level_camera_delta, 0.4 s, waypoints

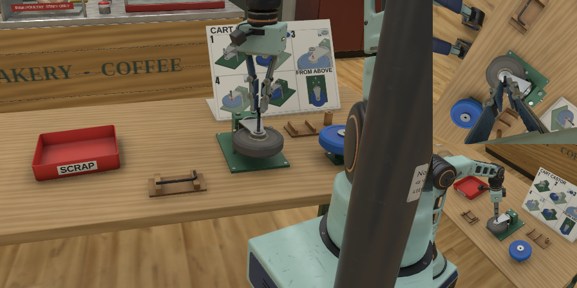R 96 342 843, 0 100 0, -89 1 46, 11. Base. Camera 509, -1 47 88, 100 1 0

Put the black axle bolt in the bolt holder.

R500482500500500500489 B500500500
